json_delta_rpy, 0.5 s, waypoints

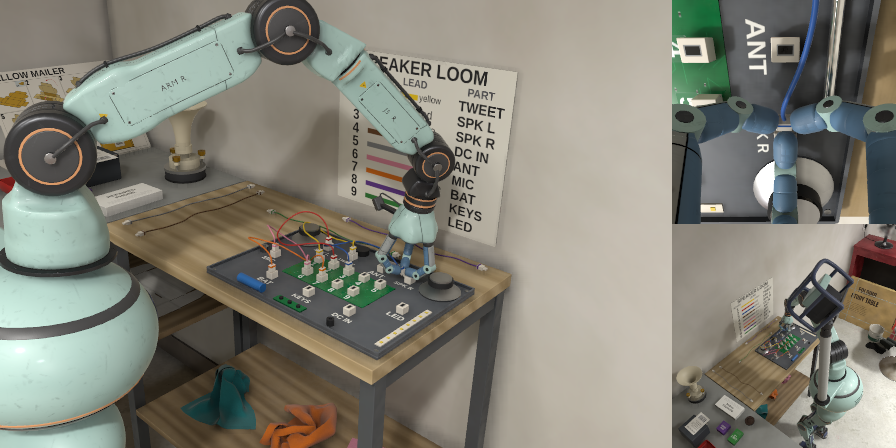R 520 -251 23, 0 17 -99, 87 -49 -8, 10, tips 0 -13 133, 12 7 133, -10 7 132. Base. Camera -412 -900 603, 69 61 -39, 67 -74 2

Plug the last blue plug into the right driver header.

{"arm": {"position": {"x": 0.0, "y": -8.6, "z": 3.5}, "rotation": {"roll": -2.4, "pitch": 0.0, "yaw": 0.0}, "grip": 0.00, "thumb": {"thumb_x": 0.0, "thumb_y": 4.5, "thumb_z": -2.3}, "index": {"index_x": -5.1, "index_y": -5.1, "index_z": -4.1}, "middle": {"middle_x": 2.0, "middle_y": -3.0, "middle_z": -3.0}}, "base": {"forward": 0.0, "left": 0.1, "turn_left": 0.0}}
